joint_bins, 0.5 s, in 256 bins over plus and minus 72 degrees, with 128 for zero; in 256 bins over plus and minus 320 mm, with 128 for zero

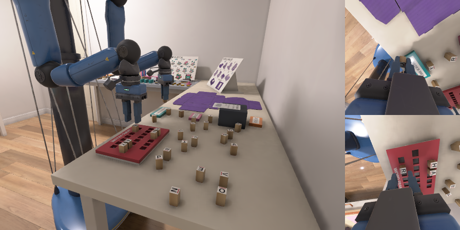R joints -10 -4 115 0 -111 -82, 400 -159 70, 0 0 -100, 100 3 0, 30. L joints -2 -11 122 0 -110 48, 358 206 66, 1 0 -100, 72 -70 0, 17. Torso joints 712. Base. Camera 752 -659 289, -35 88 -32, 93 38 2

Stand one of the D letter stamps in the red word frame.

150 121 139 128 124 106 81 89 141 119 128 123 100 0 128 128 128 128
